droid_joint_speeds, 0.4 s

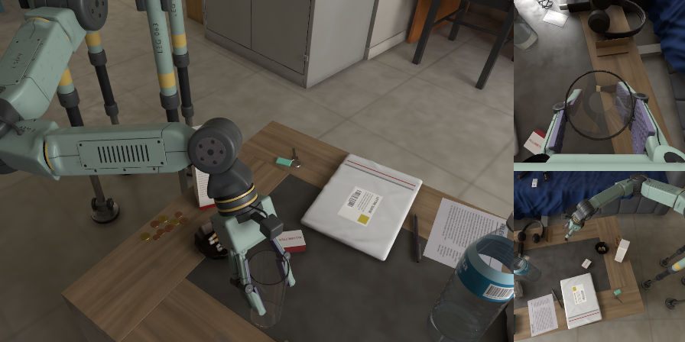R joints 9 76 -84 97 -126 76 47, 731 418 144, 39 34 -86, 65 -76 0, 59. Torso joints 374. Camera 1093 398 719, -74 -1 -67, -2 100 1

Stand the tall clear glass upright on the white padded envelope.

[0.00, 0.01, 0.01, 0.00, 0.01, 0.01, 0.00, 0.59, 0.000]
